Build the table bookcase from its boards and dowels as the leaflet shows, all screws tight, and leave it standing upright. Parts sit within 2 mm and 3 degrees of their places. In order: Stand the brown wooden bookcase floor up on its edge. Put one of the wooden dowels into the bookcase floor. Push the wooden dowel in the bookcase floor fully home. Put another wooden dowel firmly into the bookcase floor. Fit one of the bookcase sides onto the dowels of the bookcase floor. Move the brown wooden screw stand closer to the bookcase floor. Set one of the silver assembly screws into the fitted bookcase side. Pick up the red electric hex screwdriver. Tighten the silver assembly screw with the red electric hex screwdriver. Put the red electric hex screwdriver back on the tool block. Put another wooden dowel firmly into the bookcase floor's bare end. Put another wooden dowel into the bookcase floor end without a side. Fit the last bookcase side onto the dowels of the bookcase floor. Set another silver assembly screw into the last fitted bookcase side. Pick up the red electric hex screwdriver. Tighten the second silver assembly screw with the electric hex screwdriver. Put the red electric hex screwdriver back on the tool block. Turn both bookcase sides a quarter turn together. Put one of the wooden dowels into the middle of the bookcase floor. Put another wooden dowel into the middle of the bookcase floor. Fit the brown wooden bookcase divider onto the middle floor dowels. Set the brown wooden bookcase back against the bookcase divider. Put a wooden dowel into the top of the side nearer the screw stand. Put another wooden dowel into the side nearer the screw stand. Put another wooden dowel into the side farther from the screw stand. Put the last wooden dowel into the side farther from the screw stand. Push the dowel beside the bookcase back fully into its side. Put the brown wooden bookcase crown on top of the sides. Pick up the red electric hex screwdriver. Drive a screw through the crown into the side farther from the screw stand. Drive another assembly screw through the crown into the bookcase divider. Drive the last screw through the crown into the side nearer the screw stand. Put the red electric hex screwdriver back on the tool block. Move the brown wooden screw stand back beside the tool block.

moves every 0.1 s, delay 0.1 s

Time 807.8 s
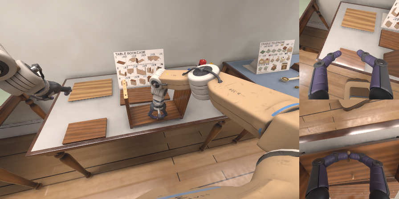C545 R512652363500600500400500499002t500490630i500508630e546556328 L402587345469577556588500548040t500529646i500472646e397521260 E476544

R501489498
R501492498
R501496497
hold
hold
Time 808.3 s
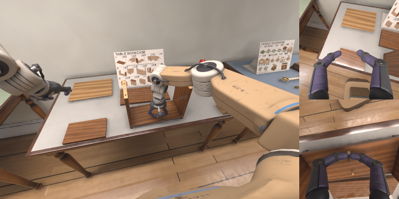C545 R512649363500600500400500499002t500490630i500508630e548554329 L402587345469577556588500548040t500529646i500472646e397521260 E476544

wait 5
R500499498
hold
hold
hold
R501491498
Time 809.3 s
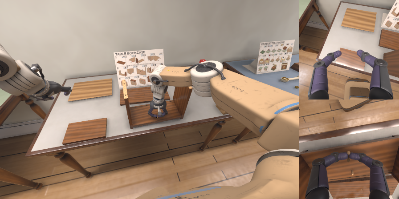C545 R512649363500600500400500499002t500490630i500508630e547555329 L402587345469577556588500548040t500529646i500472646e397521260 E476544

R501482498
R501474498
R501470498
R501471497e500479503
R501475497e498477502
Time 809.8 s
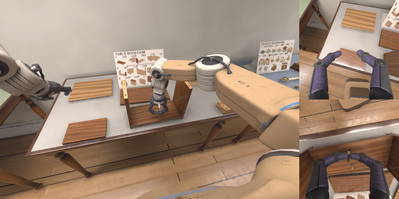C545 R512638363499600501400499499002t500490630i500508630e551546331 L402587345469577556588500548040t500529646i500472646e397521260 E476544

R501482497
R501487498
R501493498
hold
hold
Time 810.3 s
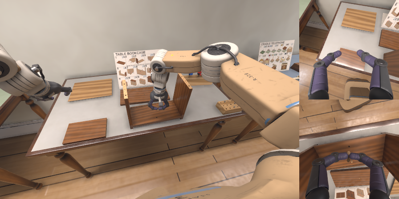C545 R512632363499600500400499499002t500490630i500508630e552542331 L402588345469577556588500548040t500529646i500472646e397522260 E476544

R500491498
R500482498i500491495e497488499
R501474498e498478499
R501470497e496475497
R500471498e495478497
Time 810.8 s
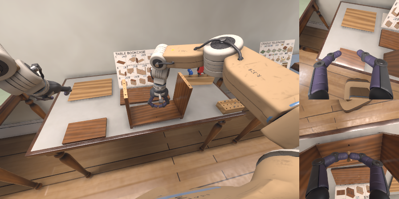C545 R512623363499600500400499499002t500489630i500508630e553533331 L402587345469577556588500548040t500529646i500472646e397521260 E476544

R501477498
R501482498
R501487498
hold
R500497498
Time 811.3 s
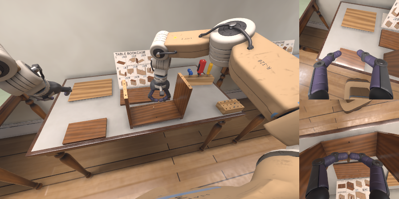C545 R512614363500600500400500499002t500489630i500508630e553528330 L402587345469577556588500548040t500529646i500472646e397522260 E476544

R500498498
hold
R500497498
R500488498e494491497
R501477498e494482495
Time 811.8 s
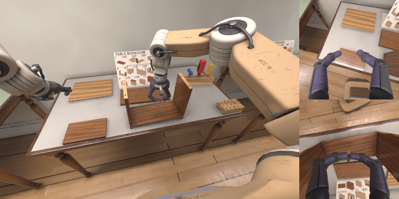C545 R512613363500600500400500499002t500489630i500508630e553526330 L402587345469577556588500548040t500529646i500472646e397522260 E476544

R501465498e494476493
R501457497e491472491
R501460497e491477491
R500466498e490481491
R500475498e489485492
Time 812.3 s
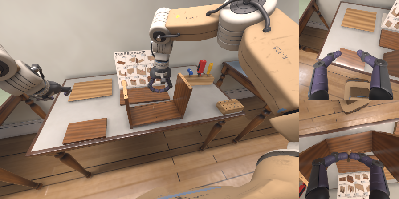C545 R512595363499600500400499499002t500489630i500508631e552512325 L402587345469577556588500548040t500529646i500472646e397521260 E476544

R501482498e490490494
R501491498e491496497
hold
hold
R501499498
